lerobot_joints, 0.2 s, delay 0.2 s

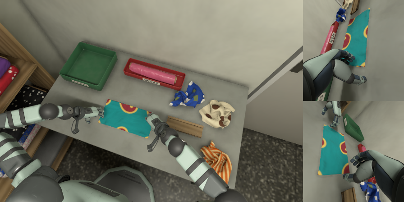R joints 137 47 53 125 32 -4 -57, 455 -89 114, 8 10 -99, 64 76 13, 39, tips 12 14 105, 18 66 105, 3 66 106, -11 65 102. L joints 135 66 52 132 52 -2 -66, 407 213 41, -6 6 -100, -75 66 9, 61, tips 13 -3 104, 18 -76 105, 3 -77 105, -11 -77 102. Torso joints 592. Base. Camera 220 -182 957, 39 15 -91, 34 -94 -1
{"right_j1.pos": 137.1, "right_j2.pos": 46.6, "right_j3.pos": 53.3, "right_j4.pos": 125.0, "right_j5.pos": 31.6, "right_j6.pos": -3.6, "right_j7.pos": -57.1, "right_grip.pos": 49, "right_thumb_x.pos": 12.3, "right_thumb_y.pos": 13.6, "right_thumb_z.pos": 104.6, "right_index_x.pos": 17.9, "right_index_y.pos": 65.5, "right_index_z.pos": 105.3, "right_middle_x.pos": 3.1, "right_middle_y.pos": 65.6, "right_middle_z.pos": 105.5, "right_ring_x.pos": -11.0, "right_ring_y.pos": 65.3, "right_ring_z.pos": 102.1, "left_j1.pos": 134.5, "left_j2.pos": 66.0, "left_j3.pos": 52.0, "left_j4.pos": 132.0, "left_j5.pos": 51.9, "left_j6.pos": -2.0, "left_j7.pos": -65.7, "left_grip.pos": 75, "left_thumb_x.pos": 12.9, "left_thumb_y.pos": -2.9, "left_thumb_z.pos": 104.2, "left_index_x.pos": 18.0, "left_index_y.pos": -75.7, "left_index_z.pos": 105.2, "left_middle_x.pos": 3.4, "left_middle_y.pos": -76.8, "left_middle_z.pos": 105.1, "left_ring_x.pos": -10.9, "left_ring_y.pos": -76.5, "left_ring_z.pos": 102.1, "t1.pos": 592.2, "forward.pos": 0.0, "left.pos": 0.0, "turn_left.pos": 0.0}

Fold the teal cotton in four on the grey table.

{"right_j1.pos": 137.1, "right_j2.pos": 46.6, "right_j3.pos": 53.3, "right_j4.pos": 124.9, "right_j5.pos": 31.6, "right_j6.pos": -3.6, "right_j7.pos": -57.1, "right_grip.pos": 49, "right_thumb_x.pos": 12.5, "right_thumb_y.pos": 14.3, "right_thumb_z.pos": 104.6, "right_index_x.pos": 17.9, "right_index_y.pos": 65.7, "right_index_z.pos": 105.4, "right_middle_x.pos": 3.1, "right_middle_y.pos": 65.7, "right_middle_z.pos": 105.5, "right_ring_x.pos": -11.0, "right_ring_y.pos": 65.5, "right_ring_z.pos": 102.2, "left_j1.pos": 133.7, "left_j2.pos": 59.0, "left_j3.pos": 52.6, "left_j4.pos": 130.9, "left_j5.pos": 52.7, "left_j6.pos": 7.2, "left_j7.pos": -46.7, "left_grip.pos": 62, "left_thumb_x.pos": 13.0, "left_thumb_y.pos": -9.3, "left_thumb_z.pos": 104.2, "left_index_x.pos": 18.0, "left_index_y.pos": -70.3, "left_index_z.pos": 105.2, "left_middle_x.pos": 3.4, "left_middle_y.pos": -72.2, "left_middle_z.pos": 105.1, "left_ring_x.pos": -10.9, "left_ring_y.pos": -70.7, "left_ring_z.pos": 102.0, "t1.pos": 592.2, "forward.pos": 0.0, "left.pos": 0.1, "turn_left.pos": 0.0}
